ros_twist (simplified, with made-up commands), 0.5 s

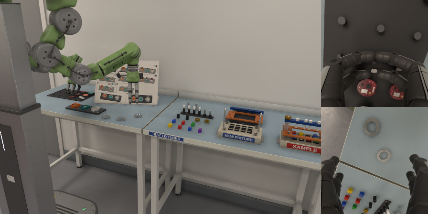R 372 -367 135, 0 0 -100, 89 46 0, 126, tips 18 -74 147, 18 74 147, -18 74 147, -18 -74 147. L 578 241 7, -3 20 -98, 99 16 0, 0, tips 18 8 130, 18 -6 130, -18 -13 130, -18 13 130. Base. Camera -878 -1041 612, 87 35 -36, 38 -92 1

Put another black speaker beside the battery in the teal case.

right_twist: {linear: {x: 0.001, y: 0.000, z: 0.000}, angular: {x: 0.00, y: 0.00, z: 0.00}}
right_gripper: {position: 0.126}
right_thumb: {thumb_x: 0.000, thumb_y: 0.000, thumb_z: 0.000}
right_index: {index_x: 0.000, index_y: 0.000, index_z: 0.000}
right_middle: {middle_x: 0.000, middle_y: 0.000, middle_z: 0.000}
right_ring: {ring_x: 0.000, ring_y: 0.000, ring_z: 0.000}
left_twist: {linear: {x: -0.006, y: -0.008, z: 0.053}, angular: {x: 0.00, y: 0.00, z: 0.00}}
left_gripper: {position: 0.000}
left_thumb: {thumb_x: 0.000, thumb_y: 0.000, thumb_z: 0.000}
left_index: {index_x: 0.000, index_y: 0.000, index_z: 0.000}
left_middle: {middle_x: 0.000, middle_y: 0.000, middle_z: 0.000}
left_ring: {ring_x: 0.000, ring_y: 0.000, ring_z: 0.000}
cmd_vel: {linear: {x: 0.000, y: 0.000}, angular: {z: 0.000}}
